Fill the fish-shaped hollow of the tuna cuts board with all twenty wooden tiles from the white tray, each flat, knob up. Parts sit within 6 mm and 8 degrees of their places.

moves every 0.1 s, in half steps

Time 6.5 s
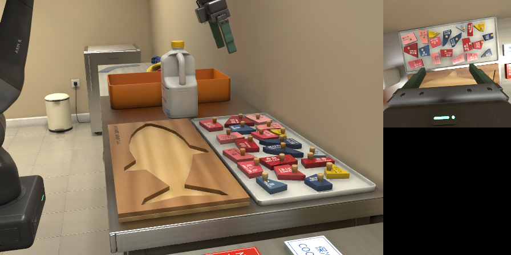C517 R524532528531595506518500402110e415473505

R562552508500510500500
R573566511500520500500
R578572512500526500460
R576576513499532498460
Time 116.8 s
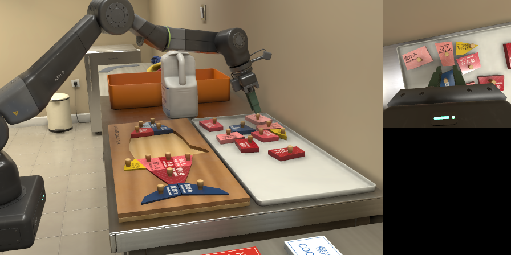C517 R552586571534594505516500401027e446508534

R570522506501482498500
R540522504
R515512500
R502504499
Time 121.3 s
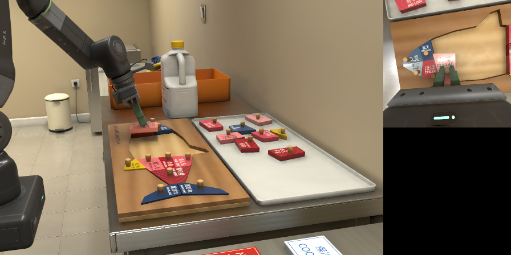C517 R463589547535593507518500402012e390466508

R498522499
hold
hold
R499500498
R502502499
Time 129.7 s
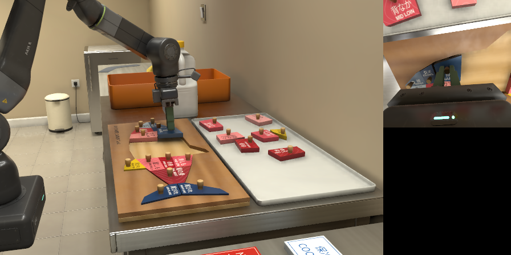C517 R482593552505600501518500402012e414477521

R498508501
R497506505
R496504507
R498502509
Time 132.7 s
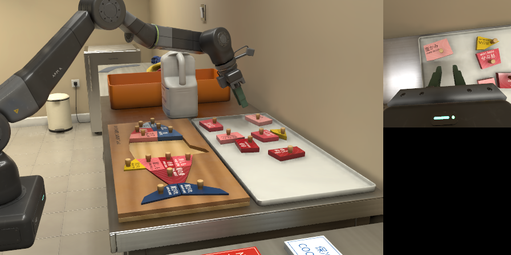C517 R544585588541591509521500402027e439505540

R581514540503498489500
R557520528502500493500
R533522516
R514512507
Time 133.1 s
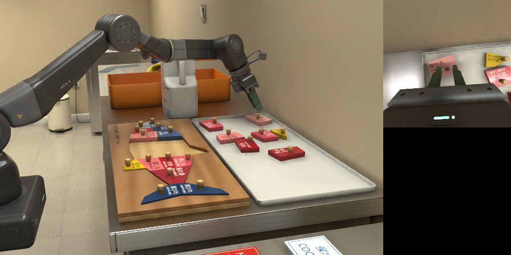C517 R555589593544589510521500402027e448520546

hold
hold
R498498499
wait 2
R498518499
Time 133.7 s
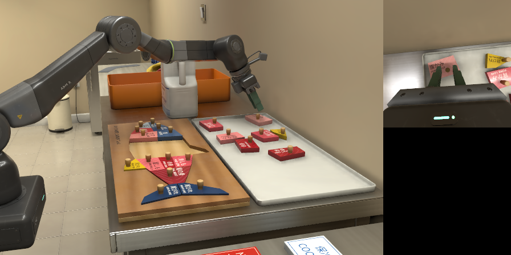C517 R555589593544589510521500402027e448521546

R498536499
R498536499
R497522497500498500500
R497510497
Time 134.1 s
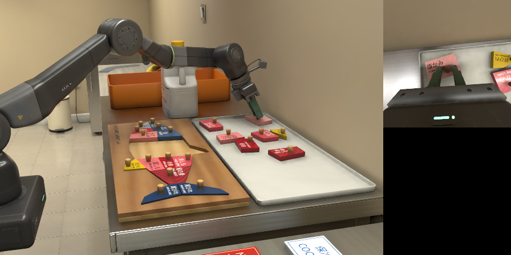C517 R555596594544589510522500402027e449523546

hold
hold
R499498498500500500473
hold
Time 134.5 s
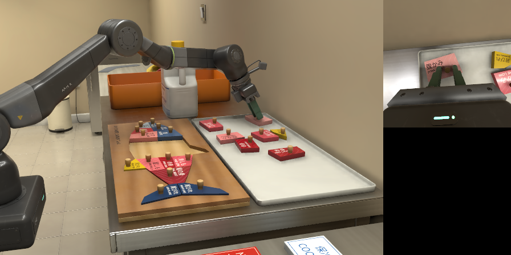C517 R555597594544589510522500402024e449524547

hold
hold
hold
hold
R497478497
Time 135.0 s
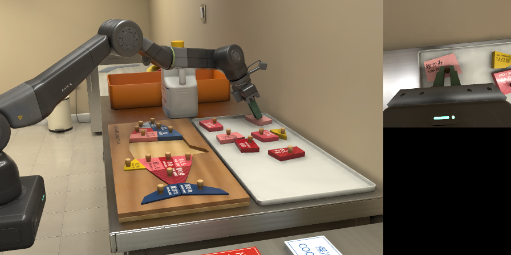C517 R555597594544589510522500402013e449524547

R495458497
R487440489
R471434479
R443442457500502500500
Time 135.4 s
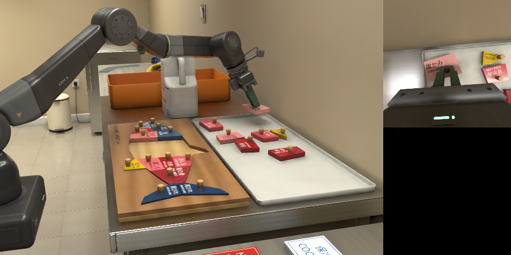C517 R551585591544589510522500402013e446516544

R416462442500504500500
R403482431500506500500
R400494430500508500500
R402500429501508502500
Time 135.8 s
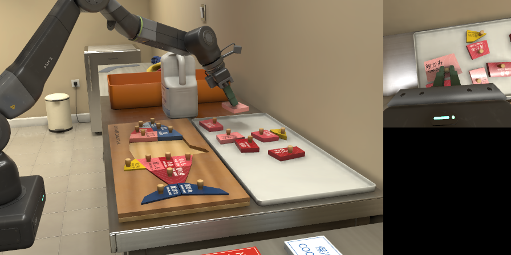C517 R530581577545589508517500402013e431493534

R402500429499508502500
R400500428499510502500
R400500428500510500500
R400498430500508500500
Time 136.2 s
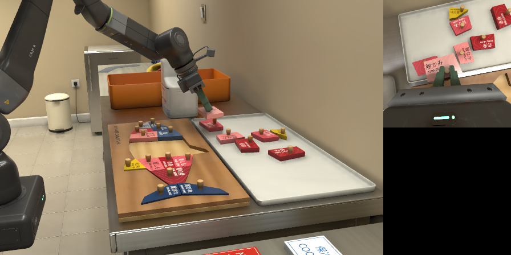C517 R509582561546589505511500401013e417479524

R400500430499508502500
R400500430499508502500
R402500429500510500500
R402498429500510500500
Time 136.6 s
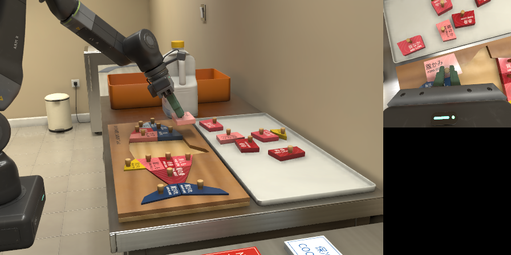C517 R488582547546589502504500400013e403470514

R401500432500508500500
R401500432501508502500
R403504433501506502500
R415518440
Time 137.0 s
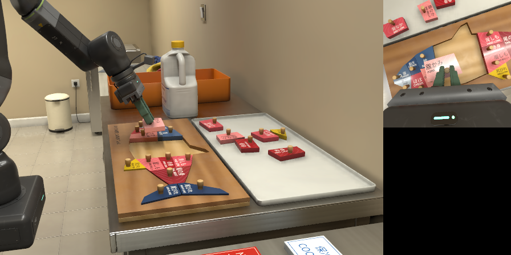C517 R467582532545589500500501400013e388465502

R433532450500502500500
R461538469
R485536490
R498524499
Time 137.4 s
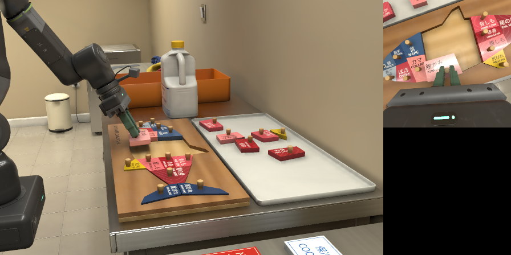C517 R460590527545589500499500400013e386464500

hold
hold
R500498500
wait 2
R500500500
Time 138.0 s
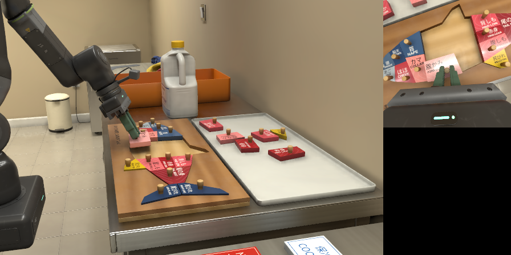C517 R460590527545589500499500400013e387464501

R502500501
hold
hold
hold
R499500498
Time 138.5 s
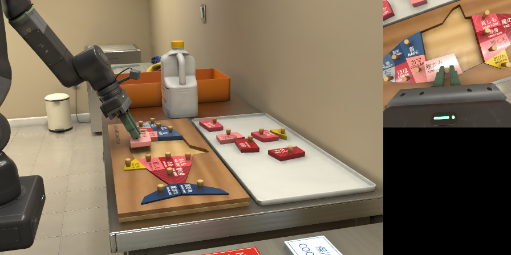C517 R460591527545589500499500400013e388464501

R501504498498500501500
R501506498
R500508500
R498510501
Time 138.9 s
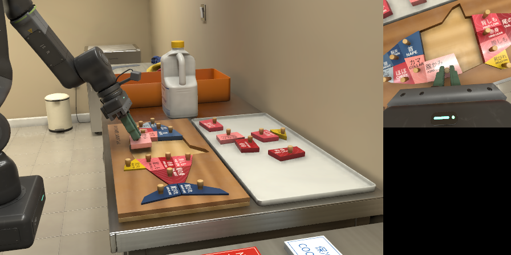C517 R461592527545589499499500400013e389465502

R498510499
R498510499
R494508502
R494508502
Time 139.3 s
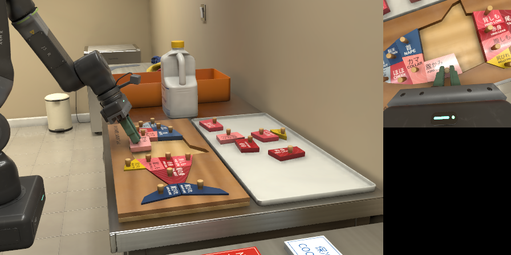C517 R460594527545589499499500400013e391465504

R496506501
R498504501500500500514
hold
hold
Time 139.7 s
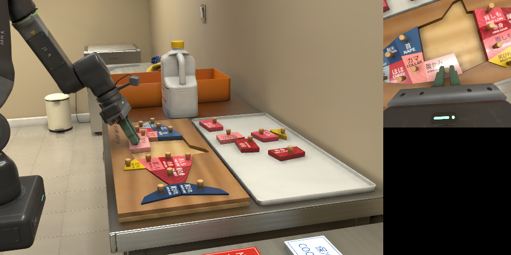C517 R460595528545589499499499400013e392466504

R499500498
hold
hold
hold
hold
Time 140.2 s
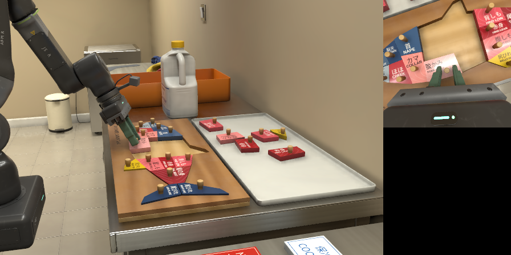C517 R460595528545589499499499400027e392466504

R500482500
R504464499
R521454501
R544454503501496502500
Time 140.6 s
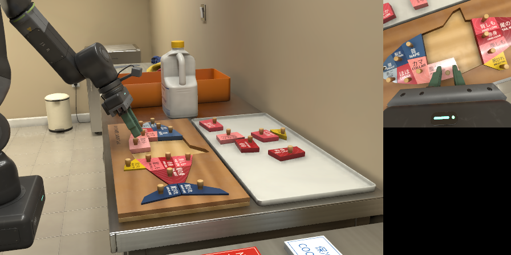C517 R463588528545589499499500400027e387464501

R572468505500484508500
R591484507497472513500
R600494508496464518500
R600498508495458518500
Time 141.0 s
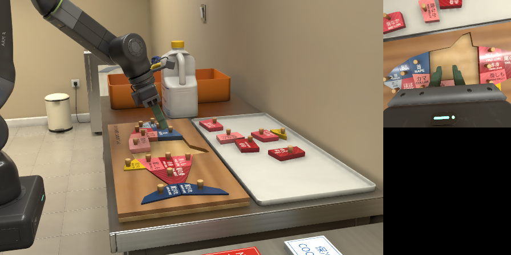C517 R482584530534594507521500402027e396466503

R600498508495454518500
R605500507491450521500
R612498507489448522500
R617500510487446520500
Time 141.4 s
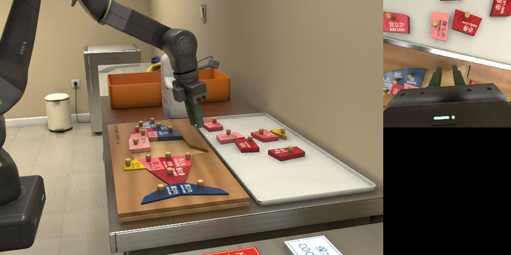C517 R506584531516598510555500416027e417475509

R617498510486446518500
R616500508484448517500
R610502508485454512500
R600512508489468507500
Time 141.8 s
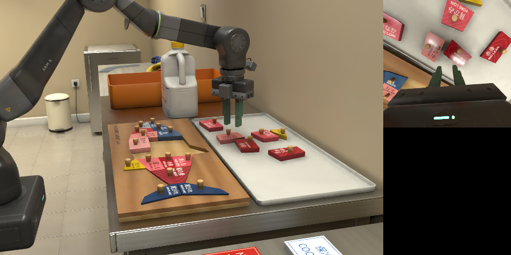C517 R530586533501600502581500441027e441493515

R580520505493480504500
R551524503
R525522501
R508510500
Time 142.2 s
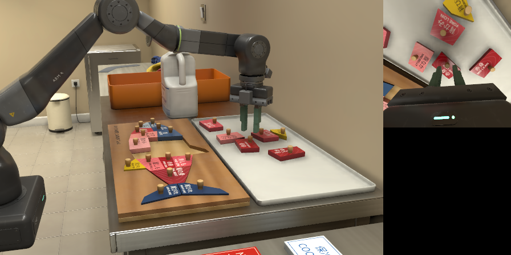C517 R540591534499600500584500446027e452506518

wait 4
R498498501
hold
hold
R498498499
hold
hold
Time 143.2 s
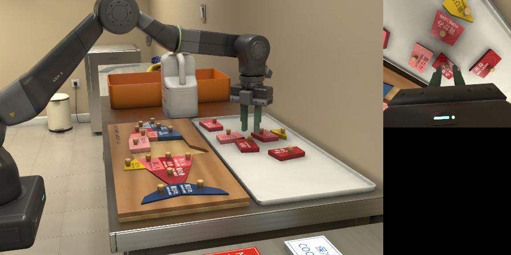C517 R540591534500600500584500446027e453506518

R496518499
R496534499
R498536499500498500500
R498524499
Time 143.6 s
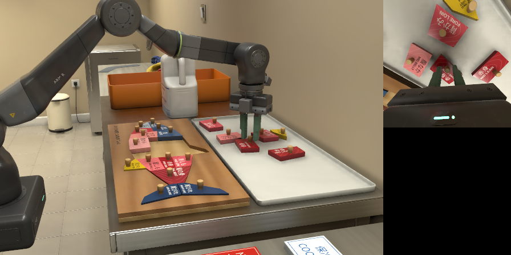C517 R540597534500600500585500447027e454507519

R498512499
hold
hold
R498498499500500500473
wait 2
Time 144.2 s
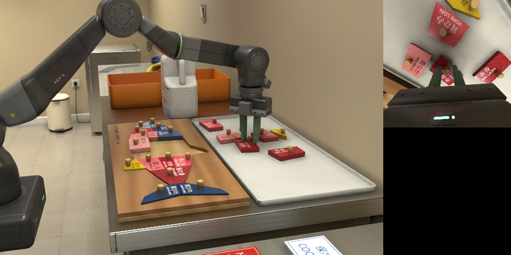C517 R540598534500600500585500447027e454508519

hold
hold
hold
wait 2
R500478500
